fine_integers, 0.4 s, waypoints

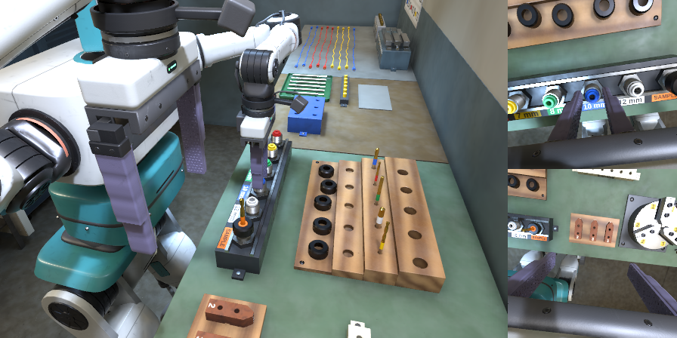R 307 -256 328, 0 0 -100, 0 -100 0, 128. L 317 105 101, 0 0 -100, 3 -100 0, 36. Base. Camera 479 -535 581, -22 79 -57, 97 25 -2
30658,-25604,32763,-31391,2,-4,12800,31719,10489,10077,-31405,-397,26,3608,0,0,0

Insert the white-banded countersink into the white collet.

30642,-25565,32790,-31390,2,-2,12800,33934,10116,12341,-31436,-380,-122,2708,-4,-3,0
